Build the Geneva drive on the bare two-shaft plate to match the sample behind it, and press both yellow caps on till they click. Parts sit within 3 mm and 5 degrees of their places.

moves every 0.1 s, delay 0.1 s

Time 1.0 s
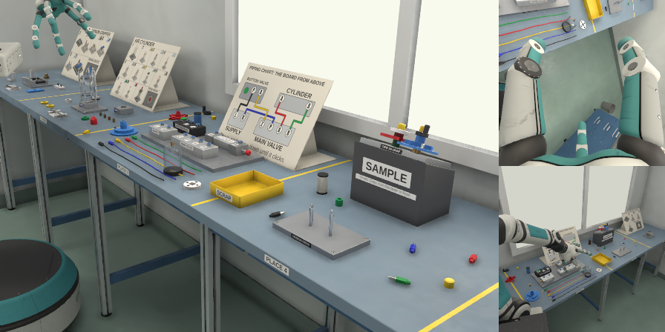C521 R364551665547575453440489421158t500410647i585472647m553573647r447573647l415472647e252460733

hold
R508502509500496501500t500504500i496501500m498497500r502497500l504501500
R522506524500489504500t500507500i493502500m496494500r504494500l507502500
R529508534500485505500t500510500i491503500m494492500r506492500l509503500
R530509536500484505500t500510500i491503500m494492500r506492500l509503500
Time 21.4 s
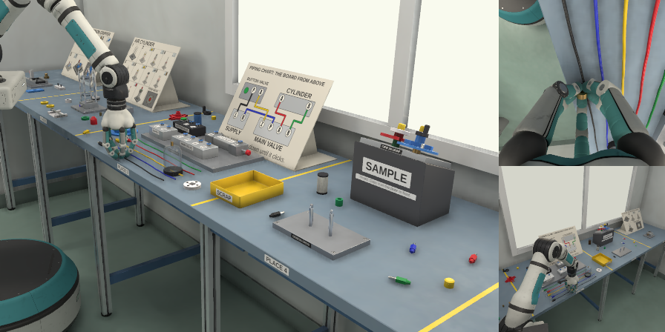C521 R396646672500600500589500455011t500489648i512497647m511514647r493510648l484495647e327514700

Ri486504492l513505493
Ri487504492m491489493r508489492
Rl512506493
Ri488504493
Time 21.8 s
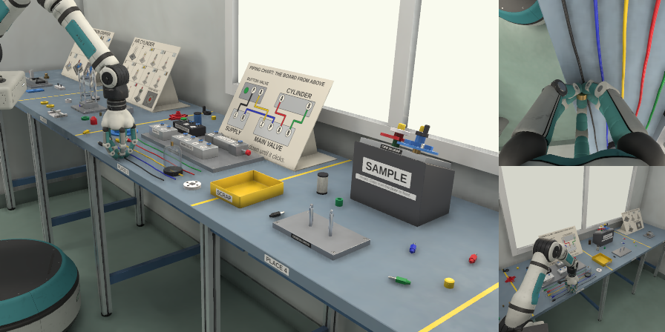C521 R396647672500600500589500455009t500489646i510497647m510513646r494509647l485494647e328514700

R499496500
R499485500500499500500
R499473500499498499500
R499467501498493495500
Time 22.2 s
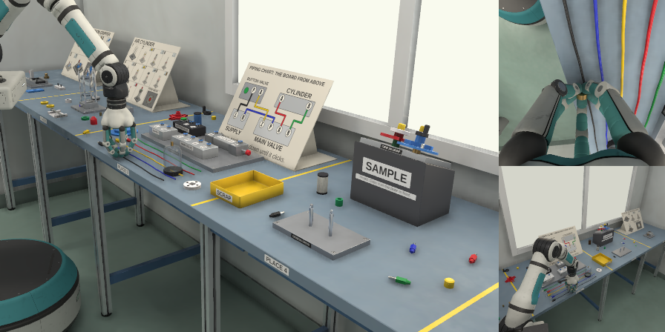C521 R396644671500600500590500456009t500489646i510497647m510513647r494509647l485495647e326513701

R499466503497488492500
R500466504496486491500
R501467505495485491500
R502468507495485491500t500507496i488505493m491490493l512507493
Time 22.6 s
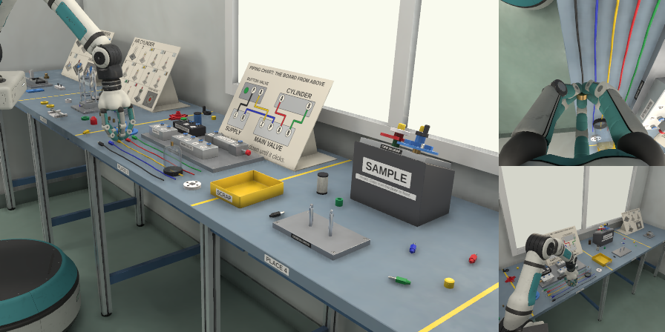C521 R397630672511599496595489470009t500489646i510497647m510513647r494509647l485495647e317503705

R504469511495486491500
R507472516494486492500
R509476519493486492500
R510484520494488493500
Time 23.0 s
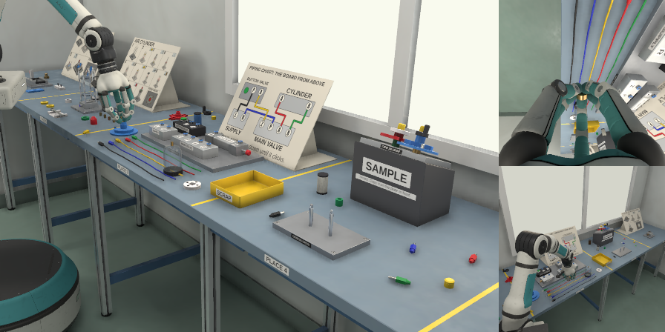C521 R399616677525596492596474493009t500489646i510497647m510513647r494509647l485495647e307496711

R508492518496491495500
R505497511498495498500
hold
hold
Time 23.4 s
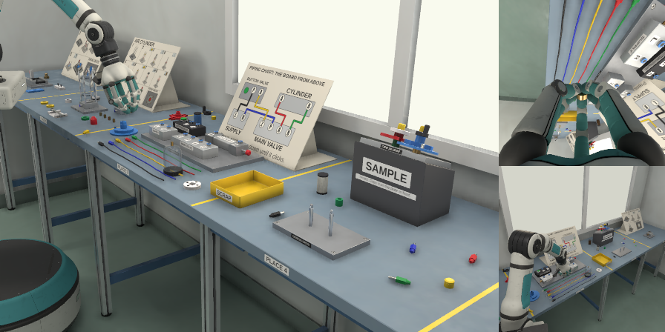C521 R403612684533594490594467509009t500489646i510497647m510513647r494509647l485495647e303494715

hold
hold
hold
B500498504
B499491515
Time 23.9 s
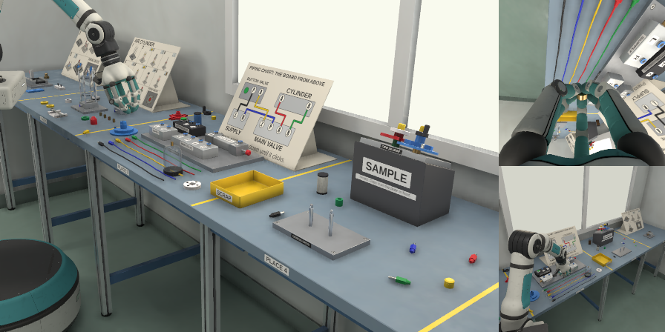C521 R404612684533594490594468509009t500489646i510497647m510513647r494509647l485495647e303494715

B499481530
B499472544
Rt500506496m490491493r508488491l512508492 B499464555
B499459564
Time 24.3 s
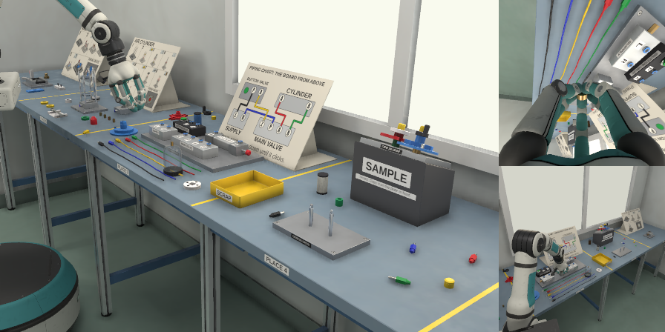C521 R408612691534594493593467518009t500489646i510497647m510513647r494509647l485495647e305494712

B500457569
B500457569
B499459565
B499464558
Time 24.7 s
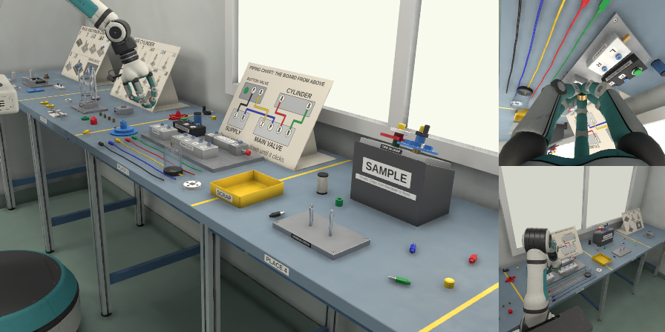C521 R416612706535594500587468537009t500489646i510497647m509513647r494509647l485495647e311494705

B500471548
B500479534
B499489518
R498498501500500499500 B499495506
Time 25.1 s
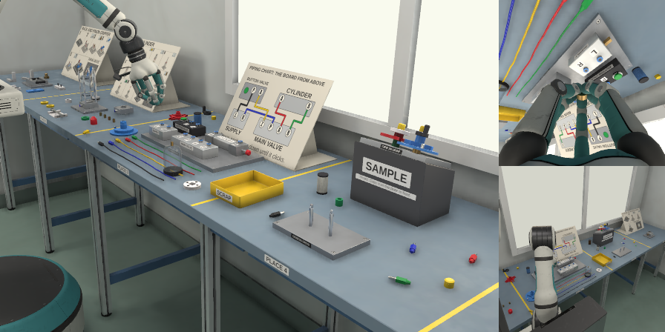C521 R420612715534594505582468548009t500489646i510497647m509513647r494509647l485495647e316494701

B500494500
B501487499
B502480499
Rt500505497i489505493m491490493 B503472500
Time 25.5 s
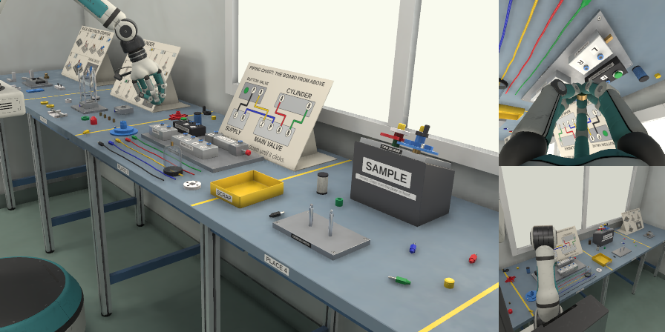C521 R422612714535593505581467548009t500489646i510497647m509513647r494509647l485495647e318494698

B503466500
R500500498 B503460499
B503454499
B504449500
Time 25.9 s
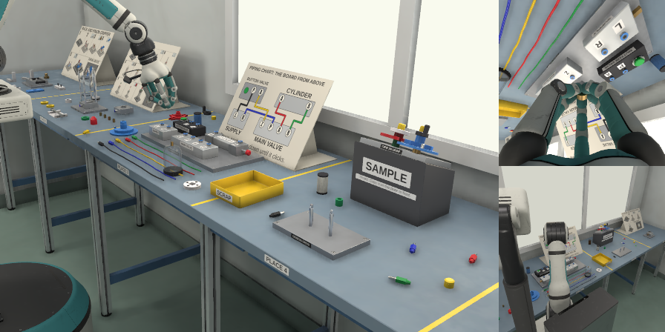C521 R433612701535593505581467548009t500489646i510497647m509513647r494509647l485495647e328494688

B505444500
B505440499
B505437499
B505434499
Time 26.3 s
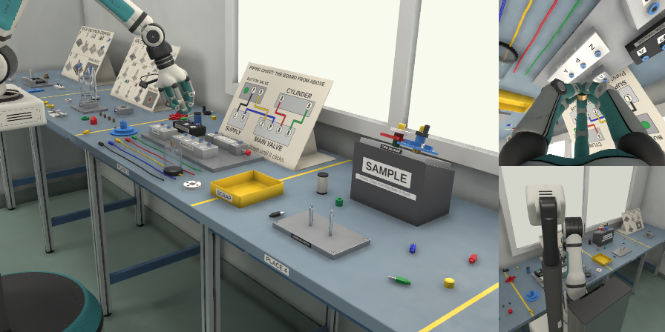C521 R450612683535594505581467548009t500489646i510497647m509513647r494509647l485495647e344494670

B506431499
B506430499
B506429499
B505428500
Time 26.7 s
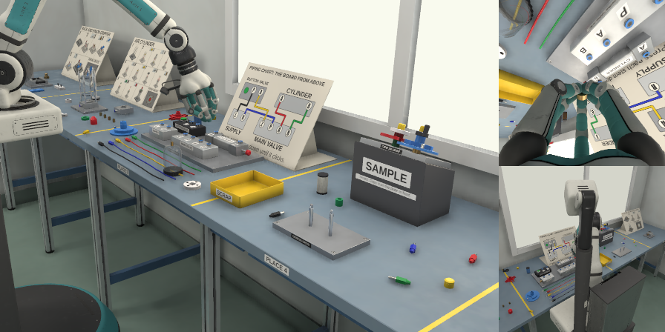C521 R471612660535594505581467548009t500489646i510497647m509513647r494509647l485495647e365494648

B505429500
B506431499
B506433499
B505435499
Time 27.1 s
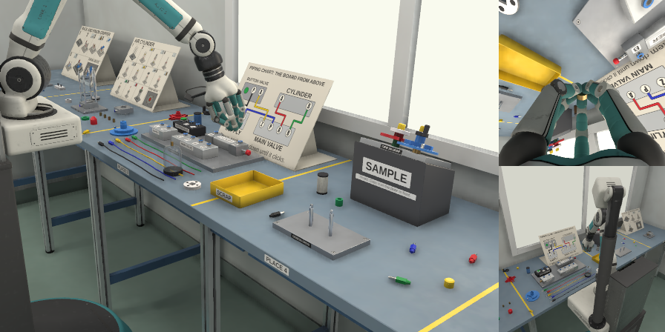C521 R492612636535594505581467548009t500489646i510497647m509513647r494509647l485495647e386494624

B505438499
B505442500
Rt500505498m490490493r508487491l512509492 B504447500
B504452499
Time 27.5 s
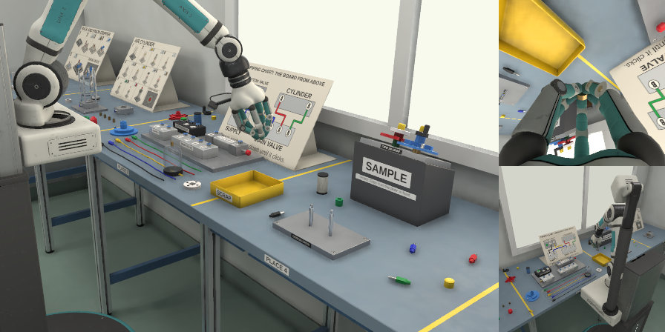C521 R511612616535594505582467548009t500489646i510497647m509513647r494509647l485495647e405494604

B503457499
B503463500
B503470500
B502476500
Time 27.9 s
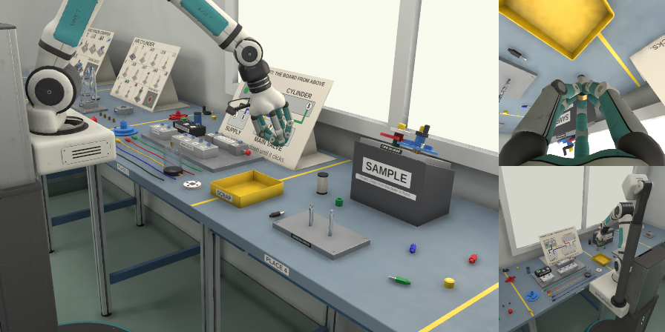C521 R523612603535594505582467547009t500489646i510497647m509513647r494508647l485495647e418494590

B501483500
B501490500
hold
hold
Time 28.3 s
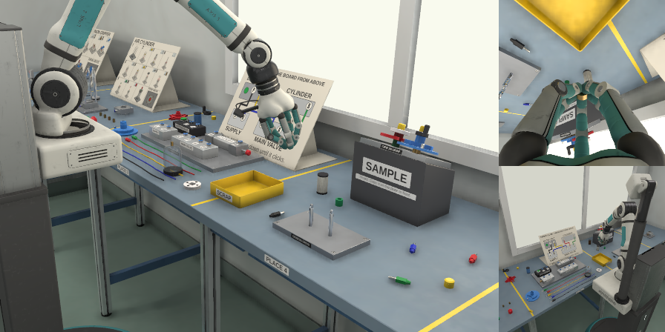C521 R527612598535594505582467547009t500489646i510497647m509513647r494508647l485495647e423494584

hold
hold
hold
R506508493499497502500
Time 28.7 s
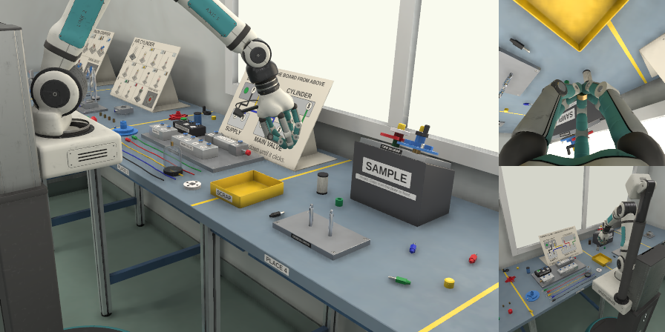C521 R527612598535594505582467547009t500489646i510497647m509513647r494508647l485495647e423494584

R512517487497494504500
R518524482496492508500
R520526480496490511500
R520528479496490512500
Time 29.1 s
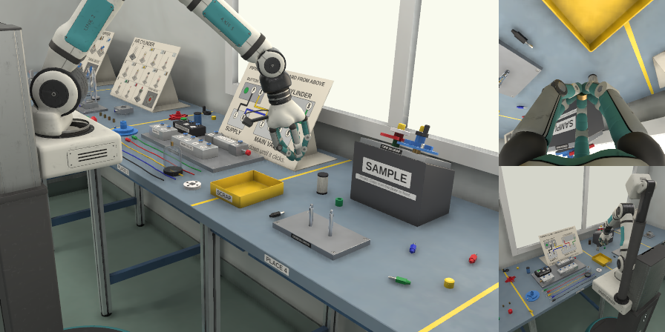C521 R533620593526597503579477557009t500489646i510497647m509513647r494508647l485495647e432498583

R518530481496490511500
R514533485497490511500
R511534490497490511500
R506530494498492509500
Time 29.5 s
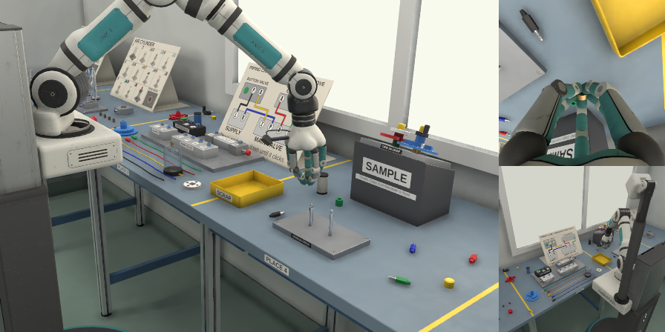C521 R540635585508600501572494569009t500489646i510497647m509513647r494508647l485495647e449512581

R502526498499495505500
R499519499500498502500i490506493m490490492
R499512500
R499505500
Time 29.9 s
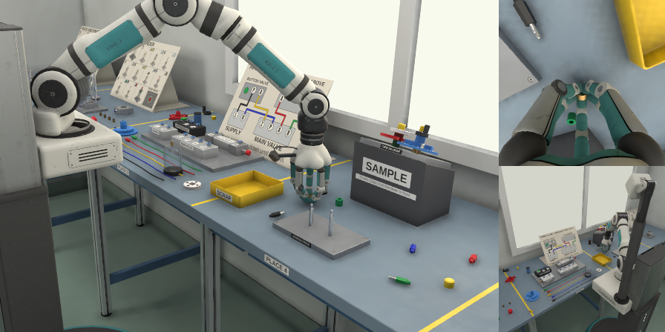C521 R541646584500600500567500574009t500489646i510497647m509513647r494508647l485495647e458523581

hold
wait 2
R499499500t500502499i495503497m495495497r505493496l506504497
Rt500499500i499500500m500499500r500499500l501500500
Ri501500500m500501500r500501500l499500500
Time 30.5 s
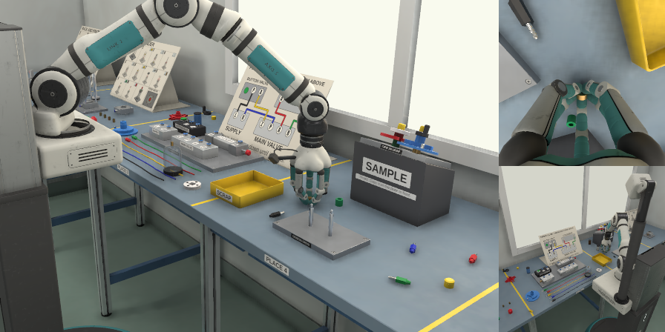C521 R541647584500600500567500574009t500489646i510497647m509513647r494509647l485495647e459523581

Rm500501500
Rt500500499i501500499m500501499r500501499l499500499
Rt500499499r499501499
Rt500495500i505498499m503504499r497504499l495499499
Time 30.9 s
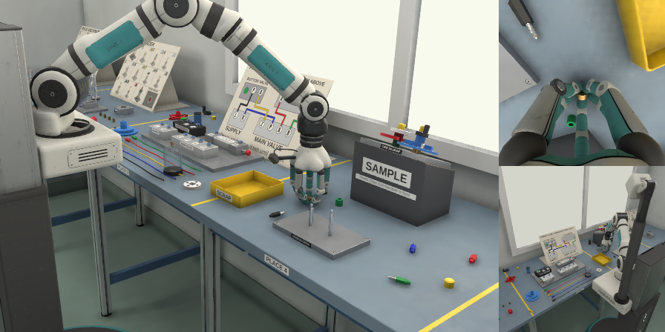C521 R541646584500600500567500574013t500487646i512496647m511515647r493510647l483494647e459523581

Rt500491501i509497500m505507500r493509499l492498500
Rt500489501i512496500m506509500r492511500l490497500
Rt500490500i510496500m505507500
Rt500494500i507498500m502503500l496499500
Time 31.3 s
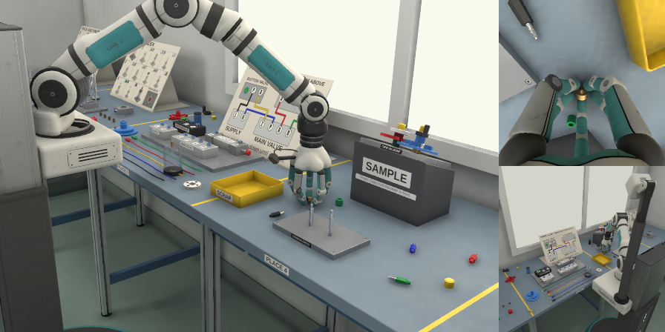C521 R541647584500600500567500574029t500479647i519494646m515520646r487517646l477493646e459523581

Rl499500500
Rm499499500l501500500
hold
Rm499499500
hold
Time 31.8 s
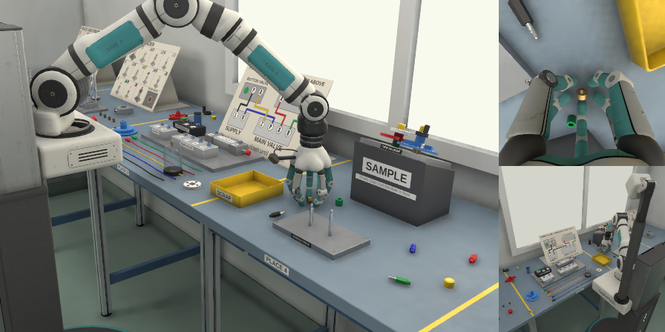C521 R541647584500600500567500574038t500473647i526492646m516522646r484522646l474492646e459523581

hold
R496499499500501500500
R493498498500502500500
R491498498500502500500
R492498499
R493498499
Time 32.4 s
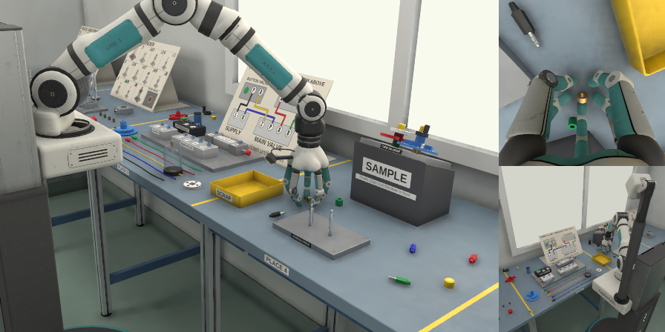C521 R539646584500600500569500572038t500473647i526492646m516522646r484522646l474492646e458522581

R495497499
R495496499
R495496500
R495497500
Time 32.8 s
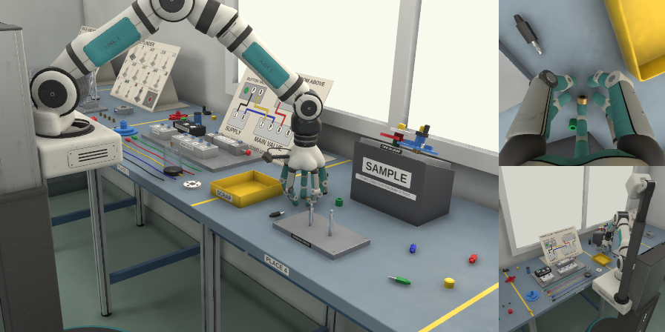C521 R537646583500600500569500572038t500473647i526492646m516522646r484522646l474492646e456520581

R495498499
R495497499
R495497499
R496498499
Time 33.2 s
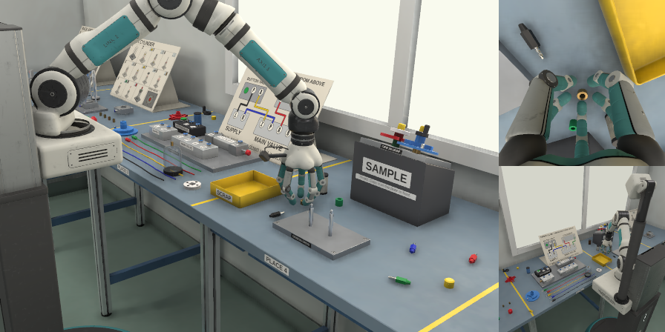C521 R535645583500600500569500572038t500473647i526492646m516522646r484522646l474492646e455518581

R496498499
R496496500
R496494500
R498488500
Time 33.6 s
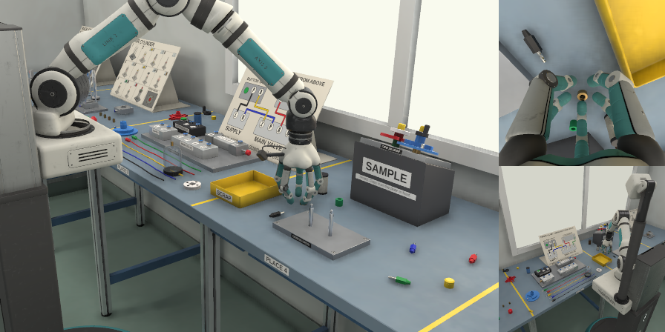C521 R533644583500600500569500572038t500473647i526492646m516522646r484522646l474492646e454517580

R503481500
R512474502
R518473503
R514482502
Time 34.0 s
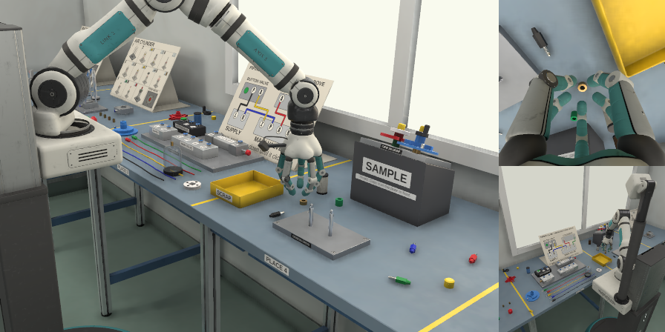C521 R536636583500600500569500572038t500473647i526492646m516522646r484522646l474492646e452515581

hold
R499499500
hold
hold
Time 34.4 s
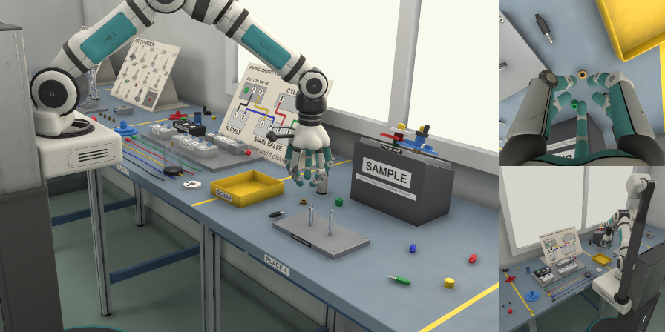C521 R539632584500600500569500572038t500473647i526492646m516522646r484522646l474492646e453516581

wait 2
R497509500500501500500t500502500i497500500m499498500r502498500l503501500
R494519500500502500500t500503499i497501499m498497499r502497499l504501499
R495525500500502500500t500501500i500500501m500499500r500499500l501500500
R497526500t500501500i499500500m500499500r500499500l501500500
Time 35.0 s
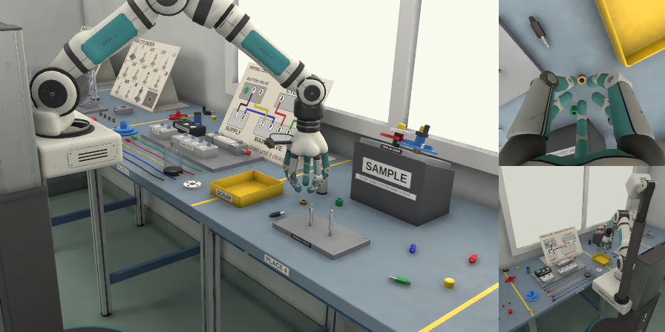C521 R538638584500600500570500571034t500475646i524492646m515520646r485520646l477492646e454517581

R498522500t500504498i495501498m497496498r503496498l505502498
R499514500t500501500i499500500m500500501r501500500l500500501
R499506500t500501499i498501499m499499499r501499499l502501499
Rt500503499i495502498m497496498r503496498l505502498
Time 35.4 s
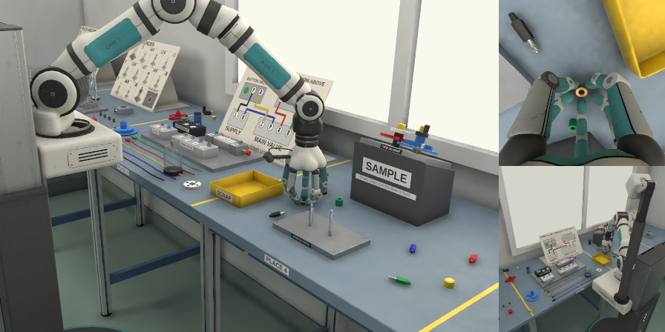C521 R538647584500600500571500571030t500477646i522493646m514519646r486519645l478493646e457521581

Rt500499501i501500501m500501501r499501501l498500501
hold
hold
hold
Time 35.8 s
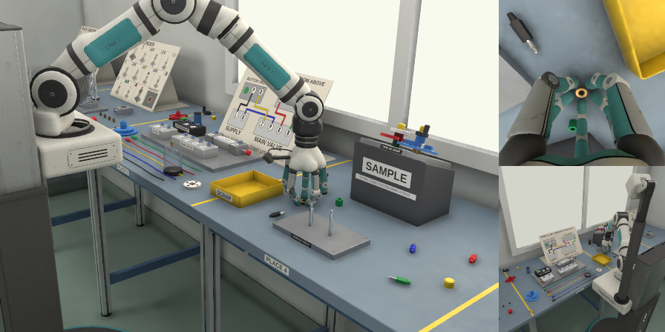C521 R538647584500600500571500571031t500476646i522493646m514519646r486519646l478493646e457521581

Rt500502500i499500500m499498500r500499500l502500500
Rt500505500i496501500m497495500r502497500l505501500
Rt500505500
Rt500505500i496502500m497495500r503497500l505502500
Rt500505500i495502500m497495500r503496500l505502500
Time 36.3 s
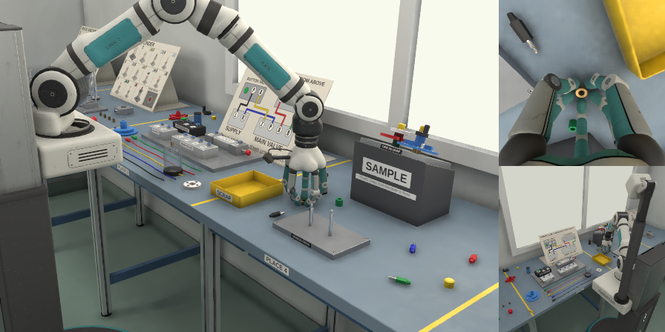C521 R538647584500600500571500571025t500480647i520493647m512516647r487518646l480493647e457521581

Rt500505500i495502500m497495500l505502500
Rt500505500i495501500m496495500r503496500l506502500
Rt500500499i495502500m499499499r503496500l501500499
Ri499500500r503496500
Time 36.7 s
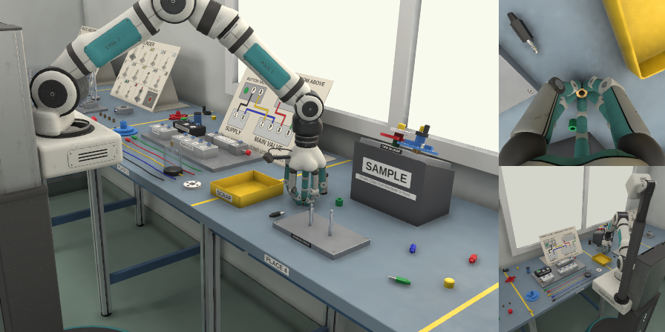C521 R538646584500600500571500571017t500484648i516495647m510513648r490514647l484495648e457521581

R499501499t500506497i494502497m495493496r503496497l508502496
Rt500510496i490503494m492489494r505493494l514504494
Rt500513494i485505491m490486491r508489491l517506491
R499500500m490486491
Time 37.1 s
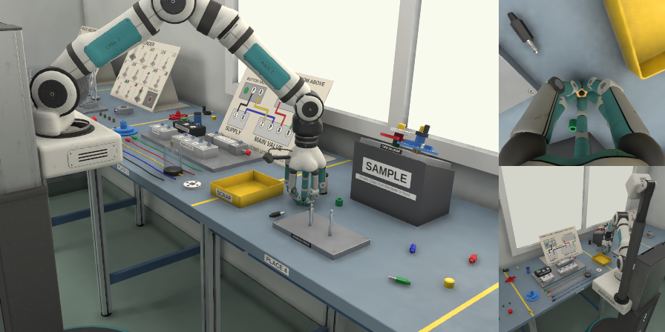C521 R538647584500600500571500571015t500485647i514495647m509513648r491513647l485495647e457521581

hold
Rt500511495
hold
hold
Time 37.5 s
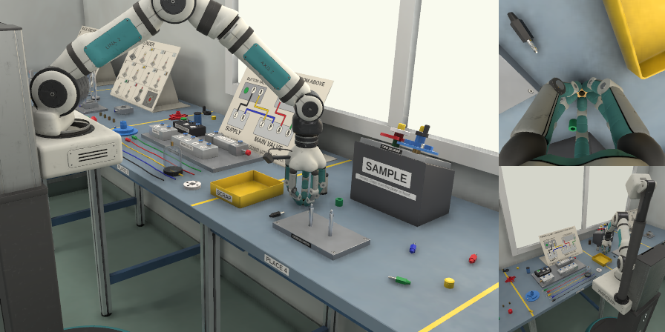C521 R538647584500600500571500571014t500486647i514495647m509512647r491513646l485495647e457521581

R499486499500500498500
R499470497500500494500
R500458488500500489500
R501456478499499485500
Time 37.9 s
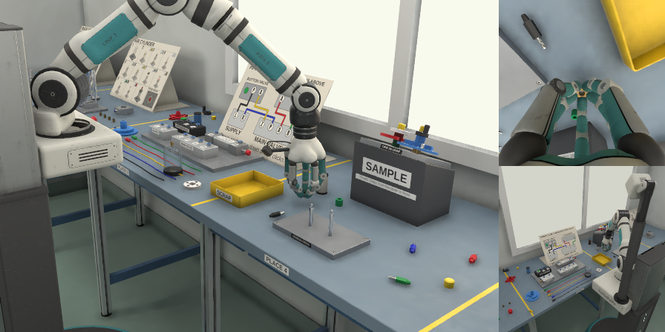C521 R538638583506600500571495571014t500486647i514495647m509512648r491513646l485496647e453517581

R503460468498499484500
R505468460498499485500
R507476454497499490500
R509482451497499497500
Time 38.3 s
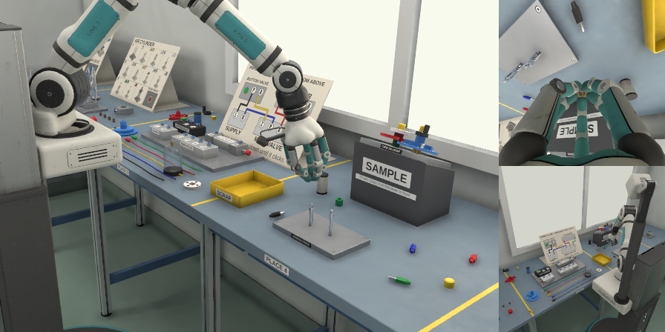C521 R541623567528596498567482572014t500486647i514495647m509512648r491513646l485496647e441504576

R510488450498499507500
R510492449500500514500
R510497450501500516500
R509502453502499515500
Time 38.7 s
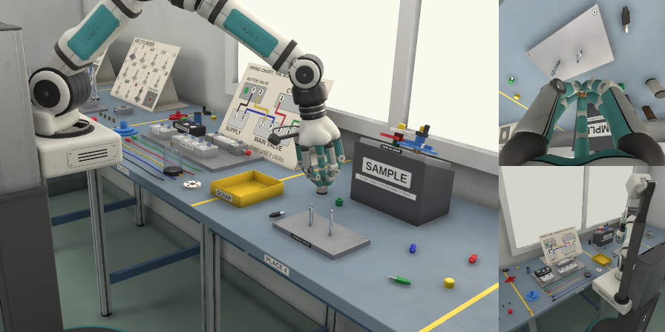C521 R545618545516599497568491573014t500486647i514495647m509512648r491513646l485496647e444508567

R506510465502499512500
R503515478502499508500t500511494i486505491r506488493l516504491
R501516490
R499513497
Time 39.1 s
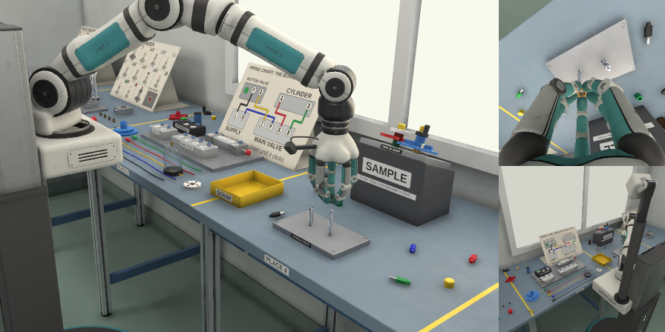C521 R548623532500600501567499574014t500486647i514496647m509512648r490513646l485495647e455523559

R499507500
hold
Ri487505492r508489492l516505491
hold
hold
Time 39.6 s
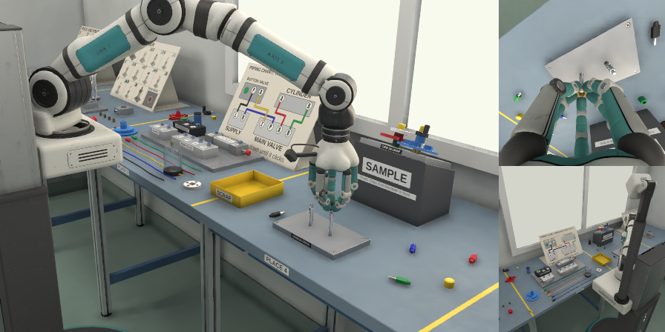C521 R548626532500600500567499574014t500486647i514496646m509512648r490513646l485495647e457525558

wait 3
Ri487503492l515506491
hold
hold
R499500500499500500500
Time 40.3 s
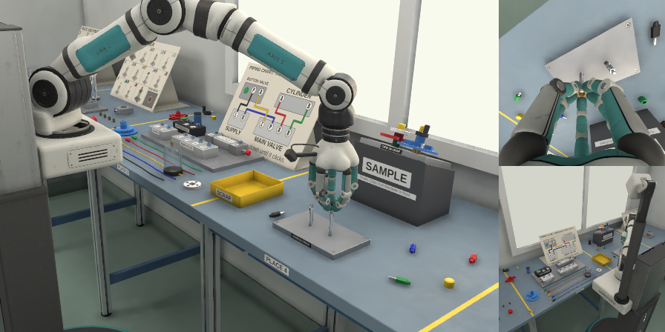C521 R548626532501600500567499574014t500486647i513496646m509512648r490513646l485496647e457525558

R499502500
R499503500499500500500
R499503500
R499504501
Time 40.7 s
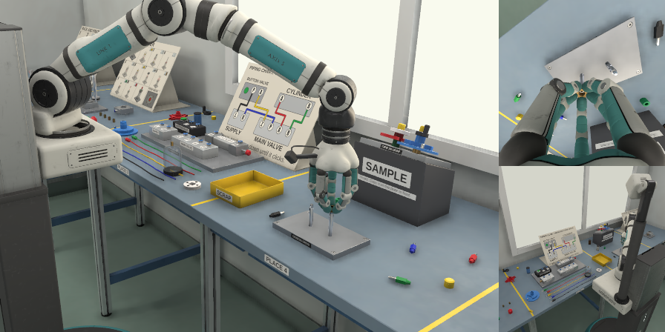C521 R548628532500600499567501574014t500486647i513496646m509512648r490513646l485496647e457525558

R500504501
R499503500
R497500500
R495499499
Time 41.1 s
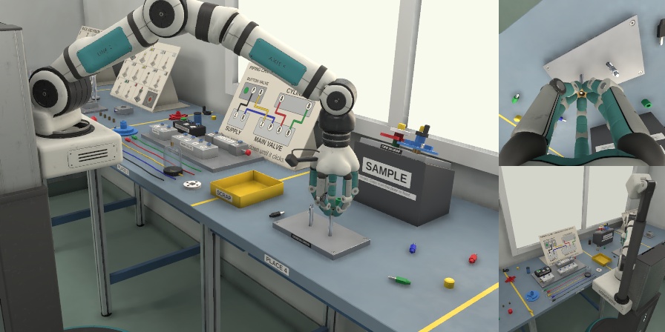C521 R548629532500600499567501574014t500486647i513496646m509512648r490513646l485496647e458526558

hold
R499499499
R501499500
Ri488505493m489487491r509489493l516504491
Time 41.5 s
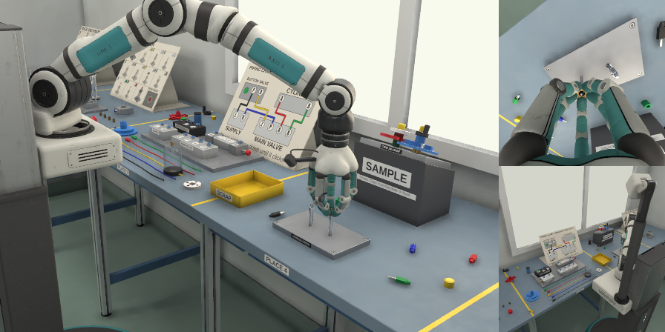C521 R548629531500600499567501574014t500486647i513496646m509512648r490513646l485496647e457526558

R499500501
R497500501
R498502500
R499504500
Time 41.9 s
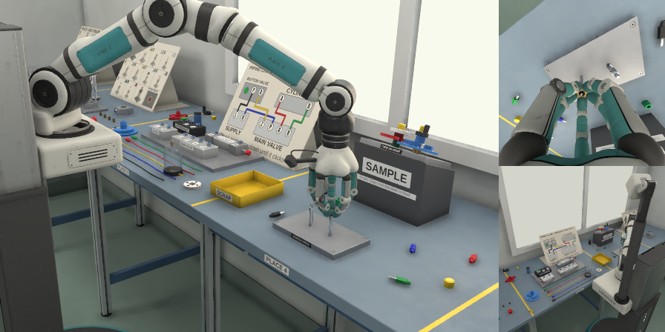C521 R548630532500600499567501574015t500486647i514496646m509513648r491513646l485495647e458526558

R499505500
R499504500
R499504500
R499504501
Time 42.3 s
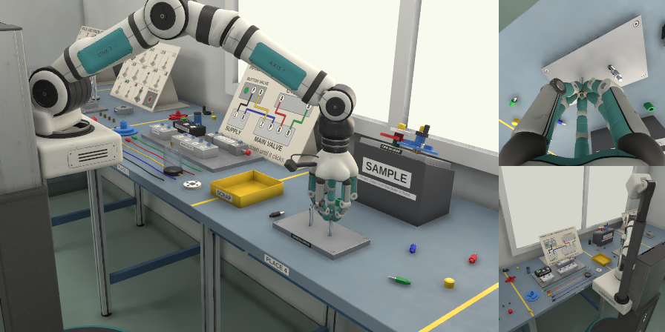C521 R548633531500600499567501574015t500486647i514496646m509513648r491513647l485495647e458527558

R498504501
R498504500i488504493m490485490r508488491l515506491
R498504500
R499504500
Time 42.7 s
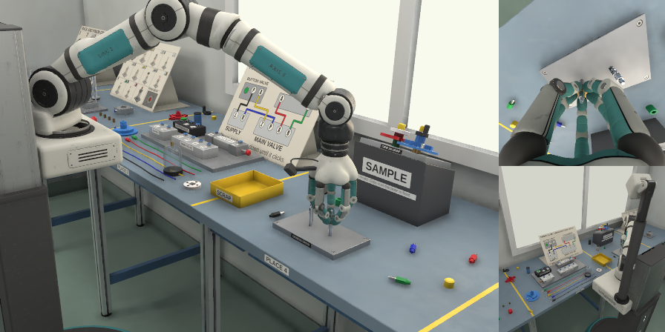C521 R548635531500600499567501574015t500486647i514496646m509513648r491513646l485496647e459528558

R499504500
R499505500
R498504500
R498504500
